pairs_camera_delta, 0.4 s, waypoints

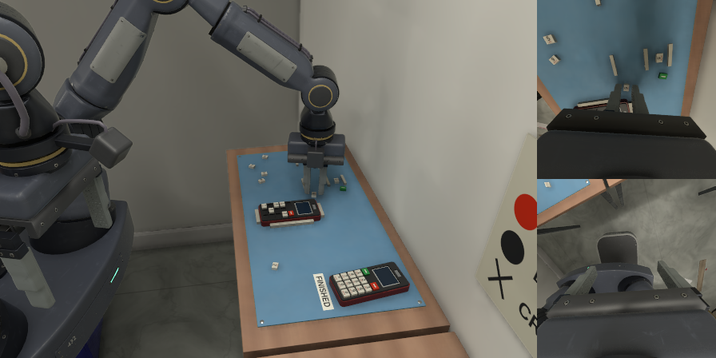R -214 81 452, 3 83 56, -17 56 -81, 110. L 98 18 877, 2 83 56, 99 6 -13, 18. Base. Camera 533, -3 -83 -56

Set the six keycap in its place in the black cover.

R: position x=+1 y=+0 z=+0 | L: position x=+0 y=+6 z=+4 | base forward=-1 left=+0 turn_left=+0.0
